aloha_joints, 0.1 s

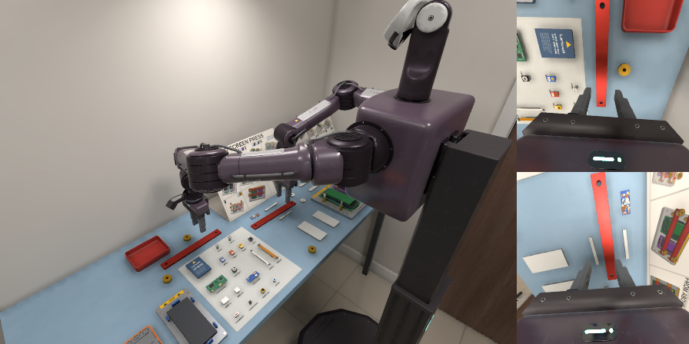R joints 90 6 -113 85 -67 1 -97, 451 18 89, 0 0 -100, 100 -6 0, 43. L joints 85 51 -106 71 -70 3 22, 541 375 87, 0 -1 -100, 100 0 0, 44. Torso joints 845. Base. Camera -187 717 774, 65 -57 -51, -66 -75 -1
[1.479, 0.882, -1.845, 1.246, -1.221, 0.056, 0.378, 0.40, 1.566, 0.111, -1.971, 1.487, -1.168, 0.023, -1.696, 0.39, 0.845, 0.000, 0.000, 0.000]

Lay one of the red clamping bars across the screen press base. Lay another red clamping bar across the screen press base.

[1.483, 0.885, -1.843, 1.266, -1.225, 0.047, 0.391, 0.40, 1.568, 0.127, -1.971, 1.506, -1.166, 0.016, -1.693, 0.39, 0.845, 0.013, 0.034, 0.044]
